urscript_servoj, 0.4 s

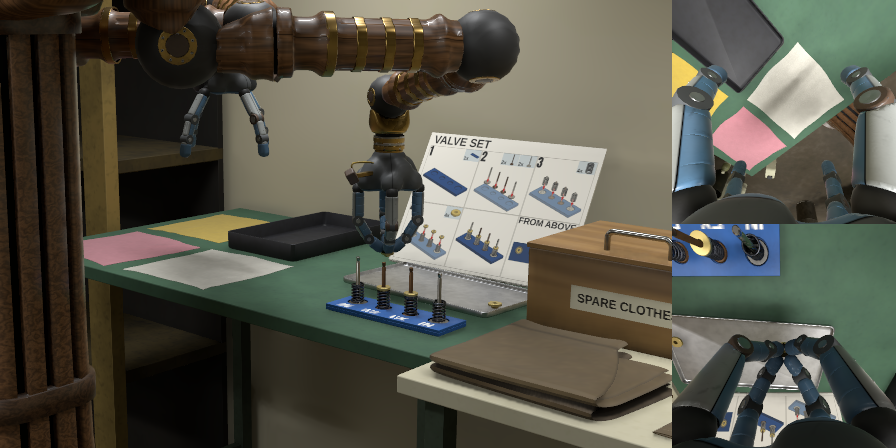R joints 45 91 -105 109 86 -76 20, 640 -190 930, 0 0 -100, 71 70 0, 8, tips 0 -14 176, 16 -1 176, 0 14 175, -14 -1 176. L joints -61 91 83 120 -94 -96 31, 587 199 1094, 0 0 -100, 0 -100 0, 195, tips 0 110 179, 110 0 179, 0 -110 179, -110 0 179. Torso joints 347. Base. Camera -951 -1441 1377, 74 64 -20, 66 -75 0
servoj([0.7857, 1.5885, -1.8299, 1.9017, 1.4963, -1.3233, 0.3449]) # right
rq_move(245) # right
set_thumb([0.000, -0.014, 0.176]) # right
set_index([0.016, -0.001, 0.176]) # right
set_middle([0.000, 0.014, 0.175]) # right
set_ring([-0.014, -0.001, 0.176]) # right
servoj([-1.0599, 1.5854, 1.4494, 2.0885, -1.6373, -1.6709, 0.5337]) # left
rq_move(0) # left
set_thumb([0.000, 0.110, 0.179]) # left
set_index([0.110, 0.000, 0.179]) # left
set_middle([0.000, -0.110, 0.179]) # left
set_ring([-0.110, 0.000, 0.179]) # left
set_torso([0.347])
set_base([0.000, 0.000, 0.0000])

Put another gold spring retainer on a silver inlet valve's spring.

servoj([0.8593, 1.6441, -1.8006, 2.0390, 1.5292, -1.3377, 0.3970]) # right
rq_move(247) # right
set_index([0.012, 0.000, 0.174]) # right
set_middle([0.000, 0.012, 0.174]) # right
set_ring([-0.011, 0.000, 0.175]) # right
servoj([-1.0601, 1.5869, 1.4505, 2.0886, -1.6378, -1.6689, 0.5338]) # left
set_base([0.000, 0.000, -0.0004])
